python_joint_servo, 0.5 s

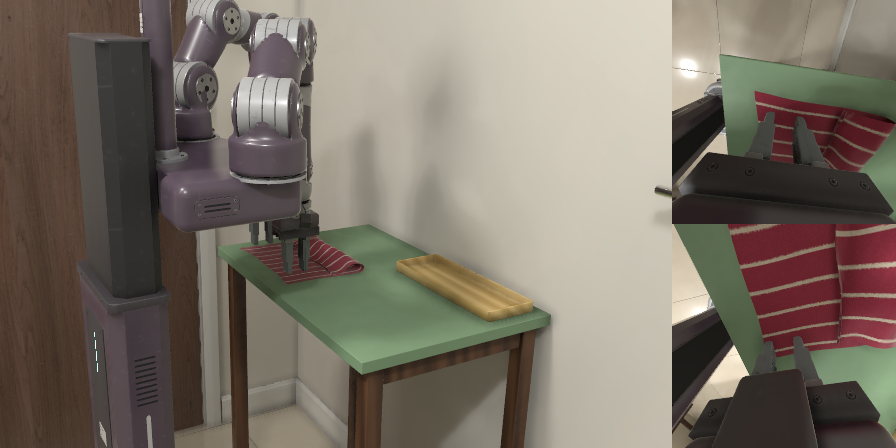R joints -54 53 23 101 -1 2 -31, 260 83 29, 0 1 -100, 100 -7 0, 28. L joints 26 34 54 101 -1 -9 -119, 278 294 31, 0 0 -100, 100 -8 0, 28. Torso joints 801. Base. Camera -473 -1275 597, 50 81 -29, 85 -52 2
right.servo_j([-0.938, 0.930, 0.408, 1.766, -0.020, 0.029, -0.542])
right.gripper.move(0.028)
left.servo_j([0.450, 0.594, 0.940, 1.768, -0.023, -0.164, -2.074])
left.gripper.move(0.028)
torso.move(0.801)
base.move(0.000, 0.000, 0.000)

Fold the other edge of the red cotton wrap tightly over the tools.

right.servo_j([-1.022, 0.851, 0.581, 1.707, 0.062, -0.004, -0.539])
left.servo_j([0.510, 0.703, 0.845, 1.914, 0.000, -0.322, -2.157])
